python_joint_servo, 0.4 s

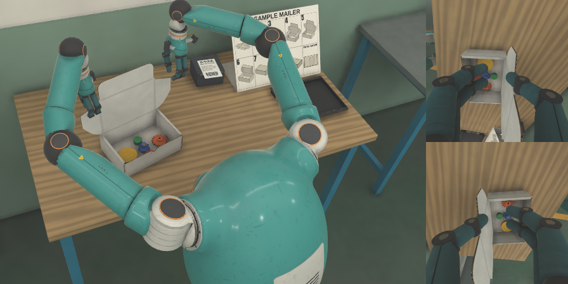R joints 122 50 -95 63 -61 88 36, 592 -157 1065, -2 10 -100, -100 -1 2, 26, tips 0 -22 145, 12 21 147, -12 21 147. L joints 105 48 -61 63 -85 103 41, 593 163 1058, -2 -9 -100, 100 0 -2, 26, tips 0 22 145, 12 -21 147, -12 -21 146. Torso joints 451. Base. Camera -416 582 2123, 48 -46 -75, -61 -78 10
right.servo_j([2.127, 0.879, -1.650, 1.105, -1.065, 1.538, 0.630])
right.gripper.move(0.026)
right.move_thumb(0.000, -0.022, 0.145)
right.move_index(0.012, 0.021, 0.147)
right.move_middle(-0.012, 0.021, 0.147)
left.servo_j([1.834, 0.830, -1.058, 1.107, -1.487, 1.804, 0.711])
left.gripper.move(0.026)
left.move_thumb(0.000, 0.022, 0.145)
left.move_index(0.012, -0.021, 0.147)
left.move_middle(-0.012, -0.021, 0.146)
torso.move(0.451)
base.move(0.000, 0.000, 0.000)

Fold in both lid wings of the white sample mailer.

right.servo_j([2.091, 0.779, -1.650, 0.903, -1.079, 1.556, 0.531])
right.move_thumb(0.000, -0.022, 0.146)
left.servo_j([1.862, 0.741, -1.088, 0.903, -1.531, 1.781, 0.597])
left.move_index(0.012, -0.021, 0.146)
